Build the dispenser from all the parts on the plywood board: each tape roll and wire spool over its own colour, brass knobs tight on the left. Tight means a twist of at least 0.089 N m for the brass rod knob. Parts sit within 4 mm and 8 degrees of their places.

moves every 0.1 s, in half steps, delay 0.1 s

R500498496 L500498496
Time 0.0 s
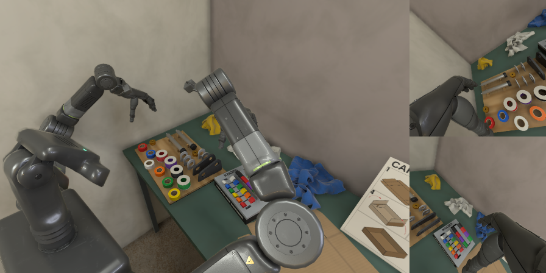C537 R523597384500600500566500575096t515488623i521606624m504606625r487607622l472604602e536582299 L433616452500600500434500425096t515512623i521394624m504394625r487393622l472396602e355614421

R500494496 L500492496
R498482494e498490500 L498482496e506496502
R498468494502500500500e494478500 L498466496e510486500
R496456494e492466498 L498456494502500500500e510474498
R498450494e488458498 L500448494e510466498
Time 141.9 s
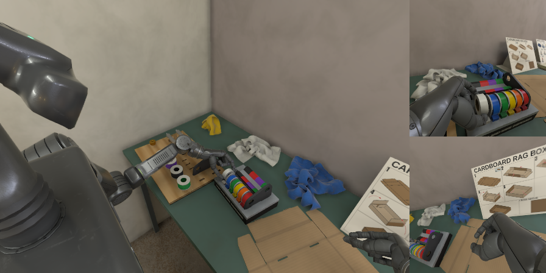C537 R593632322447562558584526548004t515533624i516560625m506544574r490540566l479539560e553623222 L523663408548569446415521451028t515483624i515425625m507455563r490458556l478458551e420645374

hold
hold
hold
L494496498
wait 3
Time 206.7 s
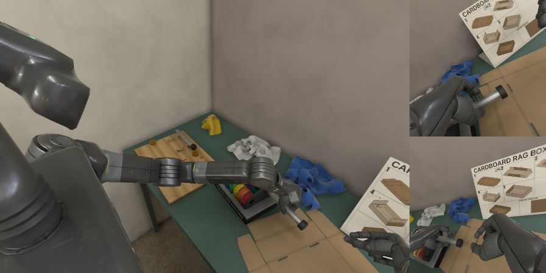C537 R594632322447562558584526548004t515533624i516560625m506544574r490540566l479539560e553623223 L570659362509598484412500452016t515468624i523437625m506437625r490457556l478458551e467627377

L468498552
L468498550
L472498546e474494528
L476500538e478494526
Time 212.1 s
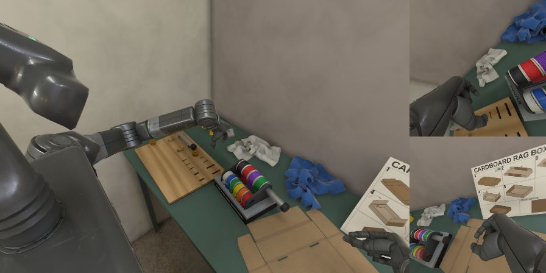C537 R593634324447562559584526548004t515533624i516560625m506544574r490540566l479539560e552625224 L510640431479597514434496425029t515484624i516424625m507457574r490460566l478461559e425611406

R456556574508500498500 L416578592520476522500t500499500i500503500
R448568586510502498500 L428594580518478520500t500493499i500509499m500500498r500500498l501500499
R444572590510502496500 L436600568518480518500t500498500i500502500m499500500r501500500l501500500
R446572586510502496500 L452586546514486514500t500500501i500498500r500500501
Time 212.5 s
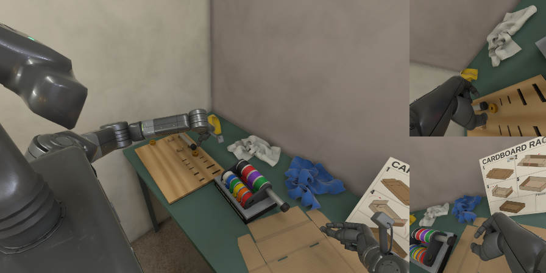C537 R584646339448559562584522549004t515533624i516560625m506544574r490540566l479539560e547634233 L493656449463591521447497415021t515479624i515430625m507457573r490460565l479461559e420613405

R450566578510502496500 L468564528510492508500t500502500m500500501r500500501l500500501
R462554560 L484536514506496504500
R474540540 L492518506504498502500
R486522520
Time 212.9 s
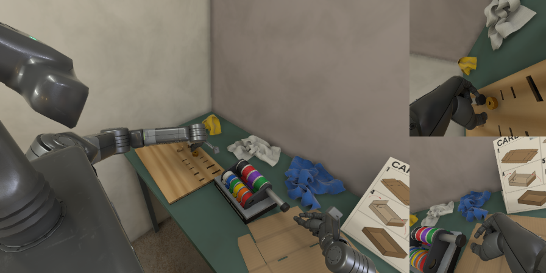C537 R576658353450557565585518550004t515533624i516560625m506544574r490540566l479539560e540640242 L487668455456587524452500412025t515481624i516426625m506457574r490460566l479461560e420616404

L500500498
hold
hold
hold
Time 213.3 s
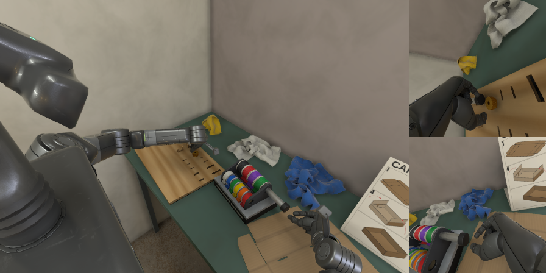C537 R574660355450557565585518549004t515533624i516560625m506544574r490540566l479539560e540641243 L487668456456587524452500412025t515481624i516426625m506457574r490460566l479461560e420616404

hold
hold
L502498496
hold
hold
L500496498
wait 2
R496498504 L500514496
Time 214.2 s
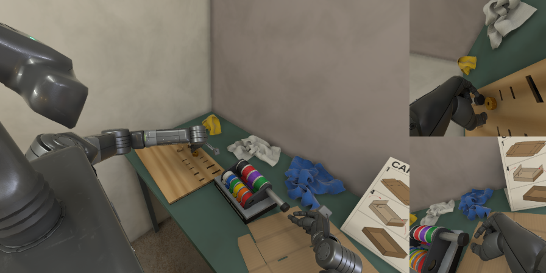C537 R575660355450557565585518549004t515533624i516560625m506544574r490540566l479539560e540641243 L487668455456587524452500412025t515481624i516426625m506457574r490460566l479461560e420616404

R492498512 L502530496502498500500
R488498516 L500540496
R490498514 L500536500
R492498508 L500522498
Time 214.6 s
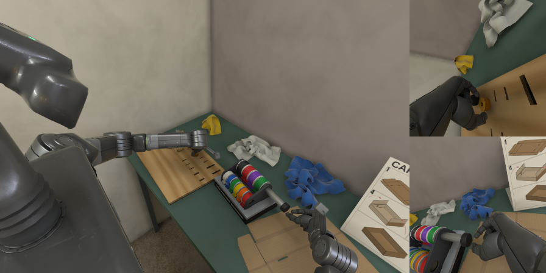C537 R573660358450557565585518549004t515533624i516560625m506544574r490540566l479539560e539641245 L488675455456586524453500412025t515481624i516426625m506457574r490460566l479461560e422619402

hold
hold
R500498498 L498496498
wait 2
Lt500497500i499502500
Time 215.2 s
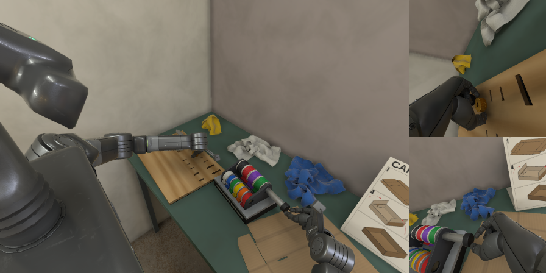C537 R573660359450557565585518549004t515533624i516560625m506544574r490540566l479539560e539641245 L488676455456587524453501412025t515481624i515426625m506457574r490460566l479461560e422619402

Lt500495500i499504500
Li500504500
Lt500496500i500505500
Lt500497500i500505500
Lt500502500i500505500
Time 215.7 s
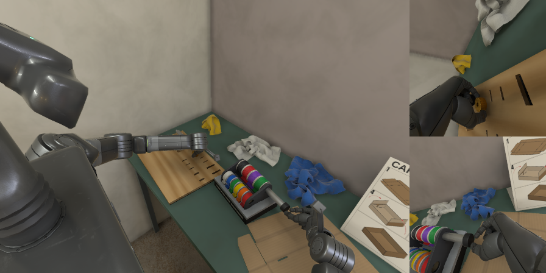C537 R573660359450557566585518549004t515533624i516560625m506544574r490540566l479539560e539641245 L488676455456587524453501412018t515476624i515430625m506457574r490460566l479461560e422619402

Lt500498499
Lt501489498i502510498m500500498r500500498l500499498
Lt502480495i503516495m500500497r500500497l501500497
Lt502480495i503517494m500500497r500500497l501500497
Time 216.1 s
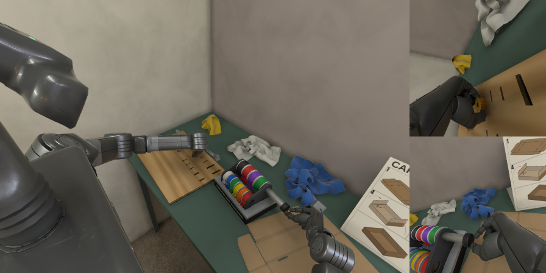C537 R573660359450557566585518549004t515533624i516560625m506544574r490540566l479539560e539641245 L488676455456587524453501412015t515475624i516433625m506457572r490460565l479461558e422619402

L500494498t501479495i502519494m500500497r500500497l501500497
R496498504 L504478496496502498500m500500497r500500497
R492498510 L512458492490502492500m500500497r500500497l500500498
R490496514 L526454484476504480500t502480494m500500497r500500497l500500498e490476514
